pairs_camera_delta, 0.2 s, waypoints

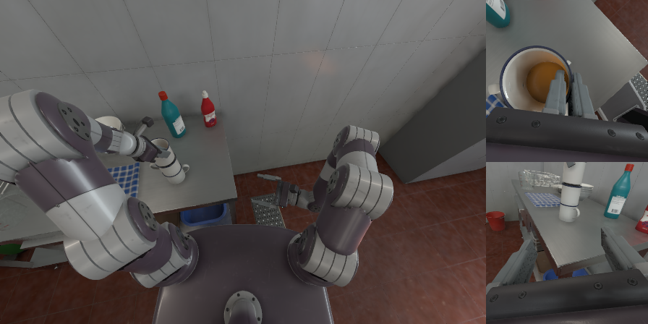R 59 108 698, -96 -19 21, 24 -94 25, 94. L -304 -36 670, 26 10 96, 76 59 -27, 11. Head 0 56. Camera 771, 0 -56 -83

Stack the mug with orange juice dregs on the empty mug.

R: position x=+1 y=+0 z=+0 rotation rx=+0.0 ry=-0.1 rz=+0.0 | L: position x=+0 y=+4 z=+6 rotation rx=+0.3 ry=+0.0 rz=+0.6 grip=-10 | head pan=+0.5 tilt=-0.1
